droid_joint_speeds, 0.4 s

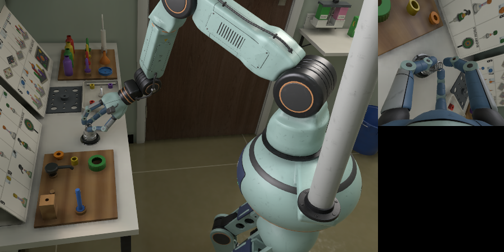R joints 23 59 99 114 48 -101, 599 -87 70, 69 43 -59, 71 -57 41, 19, tips 0 -18 147, 12 7 145, -17 10 147. Torso joints 292. Base. Camera 142 754 835, 10 -77 -63, -97 -21 10

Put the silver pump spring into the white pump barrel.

[0.00, 0.00, 0.00, 0.00, 0.00, 0.00, 0.83, 0.000, -0.018, 0.004, 0.008, 0.006, 0.000, -0.017, 0.014, 0.005, 0.000, 0.000, 0.000, 0.000]
